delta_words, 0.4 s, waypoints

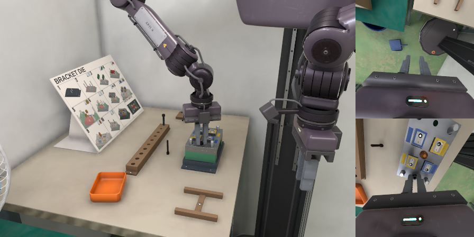R 70 440 847, 1 100 0, 99 -1 14, 11. L 247 347 496, 0 100 0, 14 0 99, 24. Camera 531, 0 39 92, 100 1 0

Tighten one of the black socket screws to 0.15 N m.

R right 1 away 1 cw 53 close 10 L right 0 tipaway 0
